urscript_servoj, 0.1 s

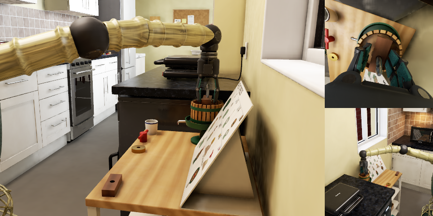R joints 109 -8 64 37 -56 -89 -38, 942 173 184, 0 0 -100, 98 -20 0, 50. Torso joints 422. Camera 760 -982 400, 1 98 -22, 100 0 1
servoj([1.9068, -0.1392, 1.1191, 0.6536, -0.9830, -1.5532, -0.6578])
rq_move(142)
set_torso([0.422])

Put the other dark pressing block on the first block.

servoj([1.9258, -0.1515, 1.1193, 0.6199, -0.9682, -1.5836, -0.6741])
